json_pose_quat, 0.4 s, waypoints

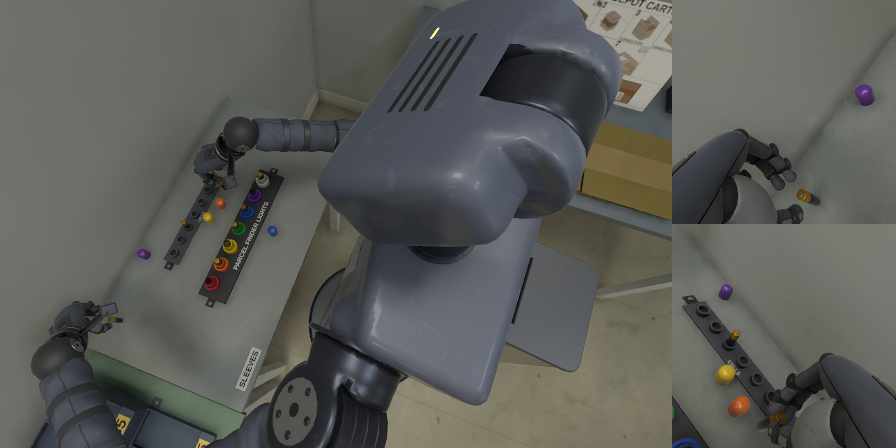R 552 -86 967, 1 -1 -100, 91 42 0, 4, tips 15 36 124, 25 54 125, 6 55 125, -10 41 58, -21 40 52. L 620 343 939, 0 0 -100, -96 26 0, 22, tips 15 -28 125, 24 -65 126, 6 -65 126, -10 -40 66, -21 -39 59. Base. Camera 96 153 1777, 14 -31 -94, -90 -44 0
{"right": {"position": [0.552, -0.086, 0.967], "rotation": [0.005, 0.538, 0.843, -0.001], "gripper": 0.004, "thumb": [0.015, 0.036, 0.124], "index": [0.025, 0.054, 0.125], "middle": [0.006, 0.055, 0.125], "ring": [-0.010, 0.041, 0.058], "little": [-0.021, 0.040, 0.052]}, "left": {"position": [0.620, 0.343, 0.939], "rotation": [0.001, 0.607, -0.795, -0.002], "gripper": 0.022, "thumb": [0.015, -0.028, 0.125], "index": [0.024, -0.065, 0.126], "middle": [0.006, -0.065, 0.126], "ring": [-0.010, -0.040, 0.066], "little": [-0.021, -0.039, 0.059]}, "base": [0.000, 0.000, 0.000]}

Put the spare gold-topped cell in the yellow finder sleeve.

{"right": {"position": [0.496, -0.107, 0.981], "rotation": [0.009, 0.538, 0.843, 0.000], "gripper": 0.000, "thumb": [0.017, 0.049, 0.119], "index": [0.022, 0.047, 0.122], "middle": [0.005, 0.050, 0.122], "ring": [-0.011, 0.043, 0.056], "little": [-0.022, 0.042, 0.051]}, "left": {"position": [0.622, 0.343, 0.933], "rotation": [0.001, 0.610, -0.793, -0.002], "thumb": [0.015, -0.028, 0.124]}, "base": [0.000, 0.000, 0.001]}
